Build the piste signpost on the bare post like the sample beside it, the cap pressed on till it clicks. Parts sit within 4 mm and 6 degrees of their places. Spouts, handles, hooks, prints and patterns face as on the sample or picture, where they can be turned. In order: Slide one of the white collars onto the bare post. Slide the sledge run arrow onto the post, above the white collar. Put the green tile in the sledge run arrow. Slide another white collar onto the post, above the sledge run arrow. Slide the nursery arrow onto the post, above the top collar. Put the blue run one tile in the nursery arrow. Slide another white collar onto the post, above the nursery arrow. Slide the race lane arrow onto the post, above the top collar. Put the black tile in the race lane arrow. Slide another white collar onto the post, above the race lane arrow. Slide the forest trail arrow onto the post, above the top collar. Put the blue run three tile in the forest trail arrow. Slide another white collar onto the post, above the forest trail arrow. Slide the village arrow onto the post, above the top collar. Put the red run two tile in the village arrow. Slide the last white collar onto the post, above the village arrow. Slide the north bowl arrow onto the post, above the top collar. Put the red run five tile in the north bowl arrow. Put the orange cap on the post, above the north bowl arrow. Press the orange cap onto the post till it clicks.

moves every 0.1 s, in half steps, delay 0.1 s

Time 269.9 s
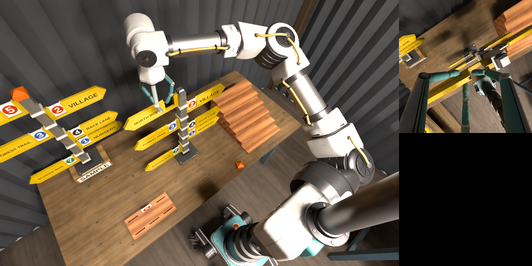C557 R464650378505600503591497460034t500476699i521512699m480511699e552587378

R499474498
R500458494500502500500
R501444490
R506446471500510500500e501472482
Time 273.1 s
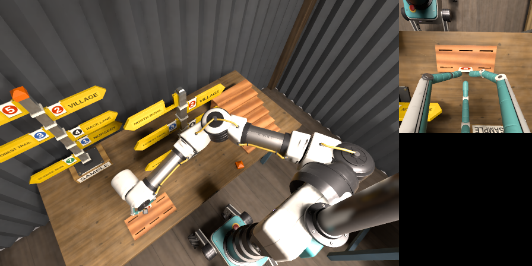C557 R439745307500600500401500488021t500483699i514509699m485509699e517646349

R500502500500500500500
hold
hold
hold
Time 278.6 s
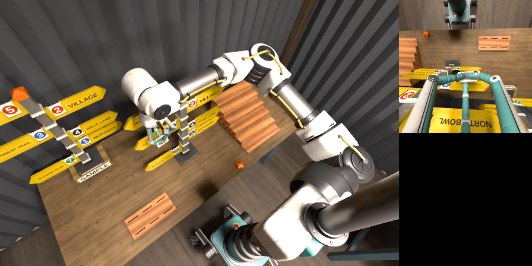C557 R467663354506600507401507488000t500495699i505502699m492505700e549598381

R526372576502500494500e542396475
R521374581e534404468
R515382585504500495500e525416461
R509392586e511430460
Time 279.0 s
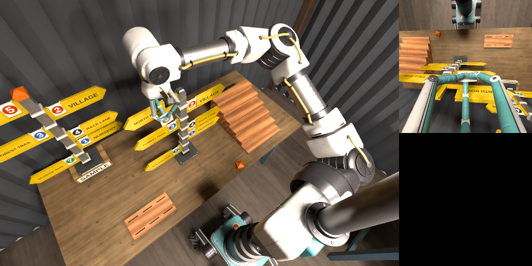C557 R471644366508599507401509488000t500495699i505502699m492505700e555583377

R502414582503500497500e499446460
R496438572e489462464
R494470552e488480476
R493492533502500499500e489496489
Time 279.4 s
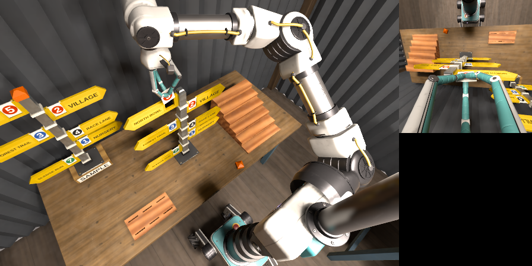C557 R472631379510599508401511488000t500495699i505502699m492505700e555575371

R496504515
hold
hold
hold
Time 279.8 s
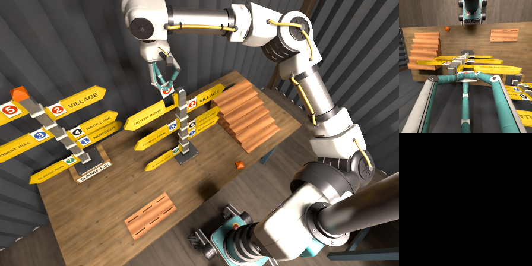C557 R472631383511599508401512488000t500495699i505502699m492505700e554576371

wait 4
R499498496
R498498493
hold
hold
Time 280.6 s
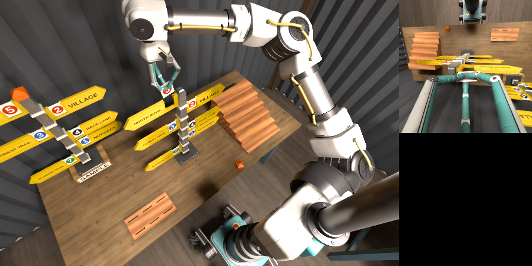C557 R471631383511599509401512488000t500495699i505502699m492505700e554576371

Rt500511496m516488492
hold
hold
R499500496502502501500
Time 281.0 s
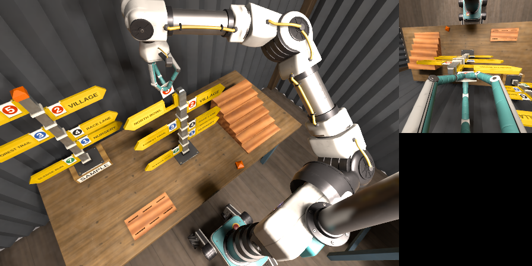C557 R471631382511599509401512488000t500495699i505502699m492505700e554576371

R499504496503502503500
R500510494505504505500
R500512494507504506500
R500514492505504505500
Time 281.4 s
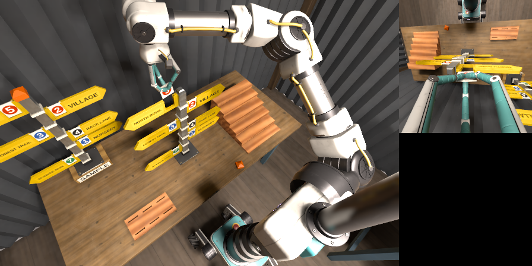C557 R471632382509599511401510490000t500495699i505502699m492505700e556575372

R498514493
R500514494
R499512496
R496508493
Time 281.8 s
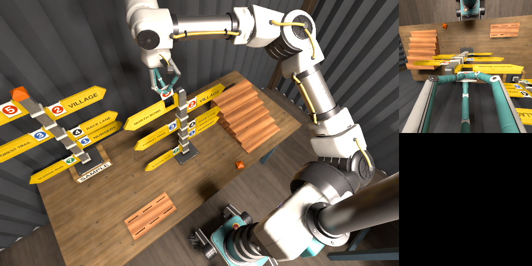C557 R471635382508599512401509491000t500495699i505502699m492505700e557576373

R496506493499500502500
R499506496496500507500
R504508501492500512500
R511508505489500518500
